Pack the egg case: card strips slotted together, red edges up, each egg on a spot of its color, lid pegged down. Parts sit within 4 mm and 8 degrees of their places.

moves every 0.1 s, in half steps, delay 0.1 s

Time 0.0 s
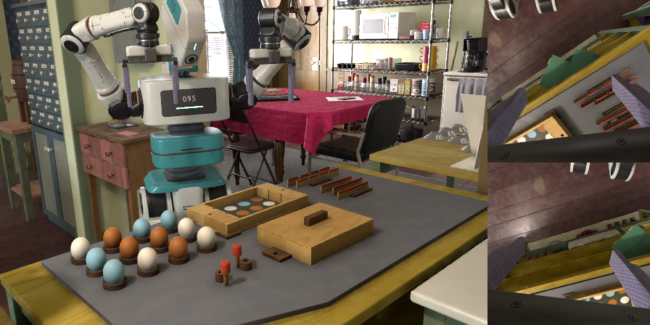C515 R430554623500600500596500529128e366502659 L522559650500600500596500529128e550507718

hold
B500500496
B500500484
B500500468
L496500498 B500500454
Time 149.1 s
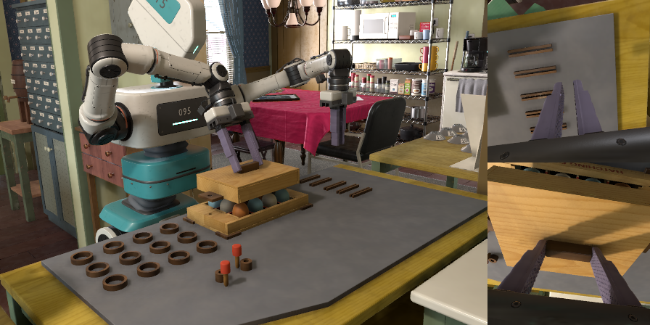C515 R501589563532588464575500566066e420513545 L574592635500600500575500566016e549541704

R498522499
R498530499
R500532500
R500528500
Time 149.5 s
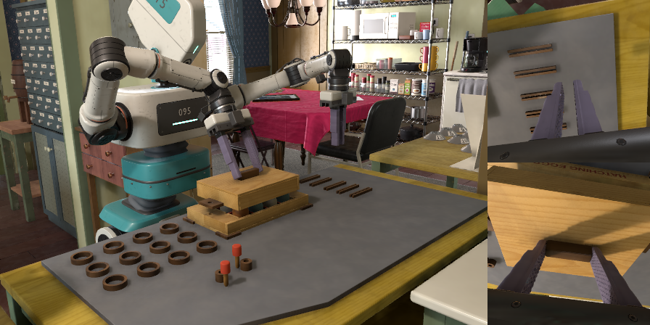C515 R501595563532588464575500566066e422515544 L574592635500600500575500566016e549541704

R500524500
R499516502
R499508502
hold
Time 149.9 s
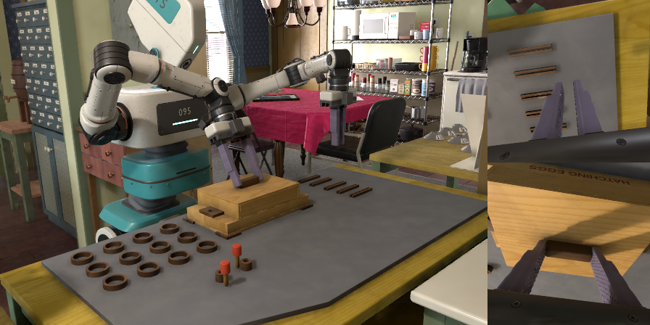C515 R501599563532588464575500566066e423516543 L574592635500600500575500566016e549541704

R500500500
hold
hold
R500502500500500500520
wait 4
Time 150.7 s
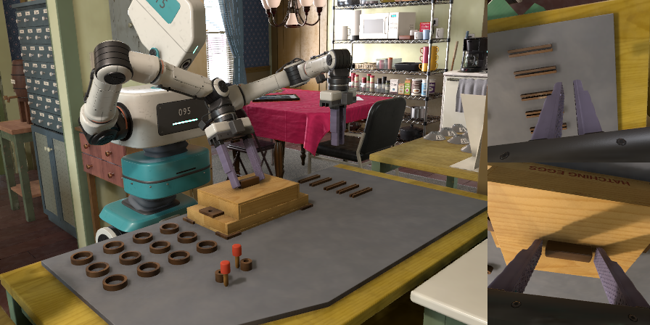C515 R501600563532588464575500566086e424516543 L574592635500600500575500566016e549541704

hold
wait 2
R500484500
R500468496500502500460
R497460476504508502460
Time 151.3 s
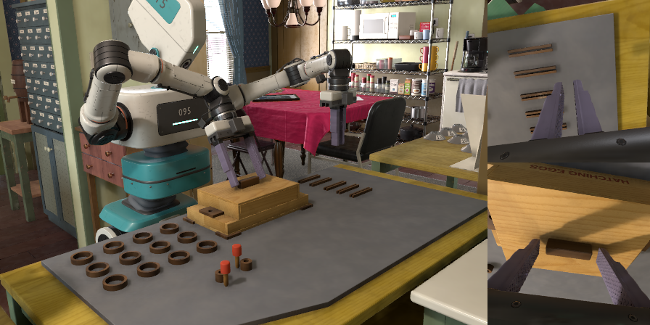C515 R501596563532588464575500566086e422515544 L574592635500600500575500566016e549541704

R494464452509514505460e470496489
R492478426511516506500
R490492407511516506460
R488502399511518506471
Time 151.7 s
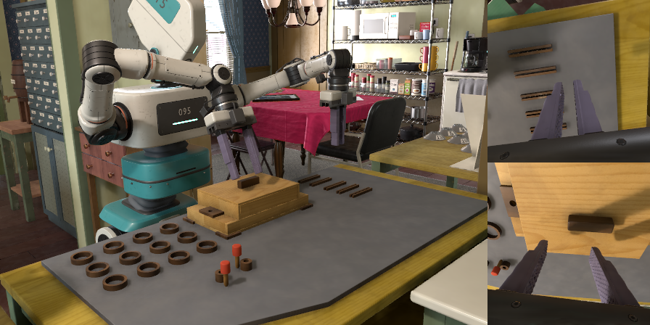C515 R500591550525591467581499558053e417516541 L574592635500600500575500566016e549541704

R489502397511518506500
R488502399511518506500
R490500400509518505500
R490502400509520505500e499518488
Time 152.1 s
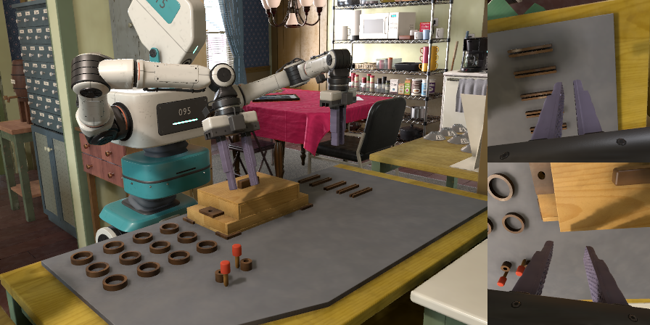C515 R497591528517595472588498547046e412523534 L574592635500600500575500566016e549541704

R491502398509520505500e506518492
R490500400509518505500e515522492
R490502400511518506500e528526494
R490502400511518506500
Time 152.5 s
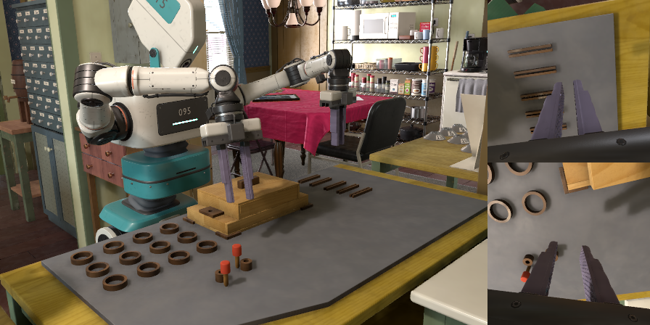C515 R495592505509597479594498533034e414527532 L574592635500600500575500566016e549541704

R491508402509518505500
R493532419505516503500
R495556441504510502500
R499554468
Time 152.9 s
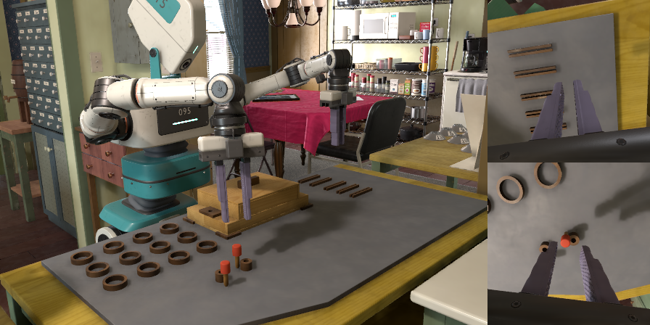C515 R493599485503599486598500521034e426538531 L574592635501600500575500566016e549541704

R501538489497502501500
R501518498
R500506500
hold
